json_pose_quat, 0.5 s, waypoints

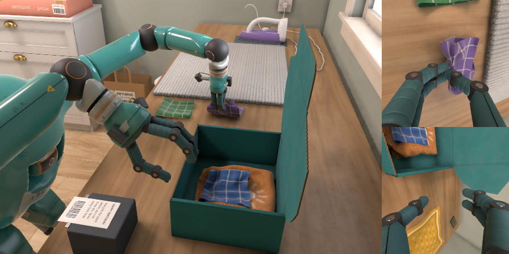R 591 -179 1003, 77 1 -64, 64 2 77, 60, tips 0 -39 145, 12 38 147, -12 38 147. L 591 402 823, 4 29 -95, 15 94 30, 0, tips 0 5 144, 12 -3 146, -12 -4 147. Base. Camera 728 -644 1382, -20 83 -53, 97 23 0
{"right": {"position": [0.591, -0.179, 1.003], "rotation": [0.297, 0.635, 0.647, 0.300], "gripper": 0.060, "thumb": [0.000, -0.039, 0.145], "index": [0.012, 0.038, 0.147], "middle": [-0.012, 0.038, 0.147]}, "left": {"position": [0.591, 0.402, 0.823], "rotation": [0.011, 0.080, 0.985, 0.150], "gripper": 0.000, "thumb": [0.000, 0.005, 0.144], "index": [0.012, -0.003, 0.146], "middle": [-0.012, -0.004, 0.147]}, "base": [0.000, 0.000, 0.000]}

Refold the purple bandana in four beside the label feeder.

{"left": {"position": [0.592, 0.417, 0.888], "rotation": [0.023, 0.093, 0.967, 0.235], "thumb": [0.000, -0.023, 0.125], "index": [0.012, 0.020, 0.133], "middle": [-0.012, 0.020, 0.132]}}
